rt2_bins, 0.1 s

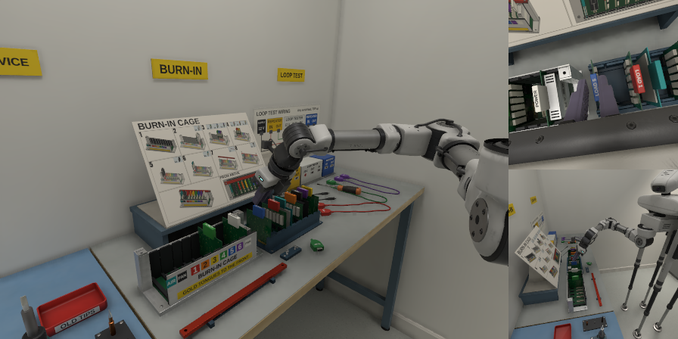R 766 -46 1004, 56 -1 -83, -2 -100 0, 15. Base. Camera 272 482 1311, 67 -68 -29, -71 -70 1

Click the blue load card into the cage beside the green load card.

0 128 128 123 128 128 128 220 128 128 128
